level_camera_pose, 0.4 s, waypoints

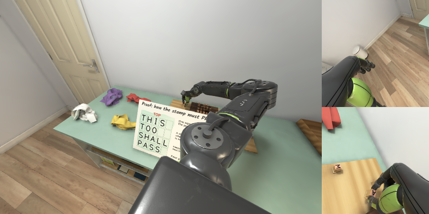R 187 522 655, 0 100 -1, -33 1 94, 3, tips 15 33 124, 16 59 125, 7 44 66, -10 41 58, -21 40 53. L -571 240 -69, 0 100 0, 87 0 -50, 96, tips 15 12 123, 21 -106 124, 4 -106 125, -13 -107 122, -28 -104 102. Base. Head -60 40. Camera 614, 0 65 76, 100 0 0
R547631414500600499467501594003t500500500i500500500m500500500r500500500l500500500 L357560233500600500587500450096t500500500i500500500m500500500r500500500l500500500 B500500500 E500500

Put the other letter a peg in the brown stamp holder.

R564628418500600500497500600000t501511497i501490497m500501497r499501498l500501498 E501500
